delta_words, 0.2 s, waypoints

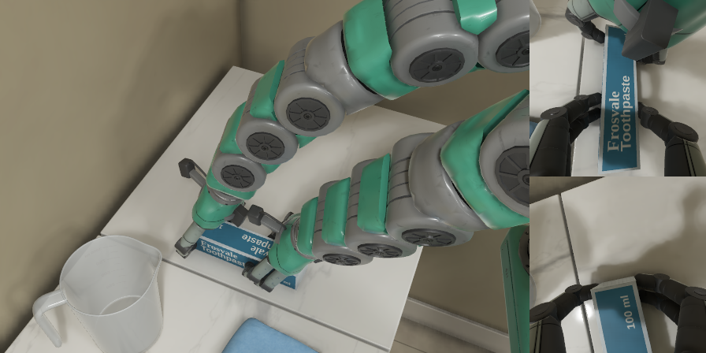R -104 744 530, -33 94 11, 57 10 81, 42, tips 0 -30 131, 12 28 132, -12 32 132. L 0 723 481, -39 84 38, 45 -18 87, 41, tips 0 29 145, 12 -28 147, -12 -29 146. Camera 1624, 0 75 66, 100 0 0

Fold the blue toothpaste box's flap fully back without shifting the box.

R left 5 away 2 tipaway 0 close 16t500512495i500491496m500487495 L right 1 tipaway 0 close 15t500481494i500515496m500516496
